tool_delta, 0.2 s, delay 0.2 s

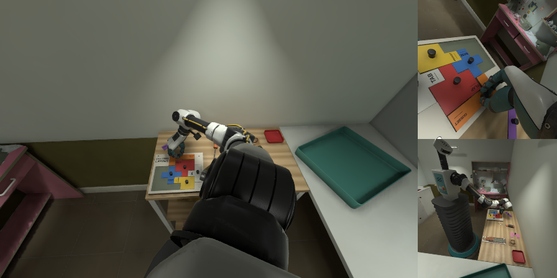R -162 706 530, 3 100 -3, -87 2 -50, 8, tips 15 34 125, 24 55 126, 7 59 125, -10 42 60, -21 41 54. Base. Head -68 47. Camera 749, 0 74 67, 100 0 0

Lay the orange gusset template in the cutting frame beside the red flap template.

R499500505500501500492t501505499i499496499m500498499r500500500l500500500 B500500500
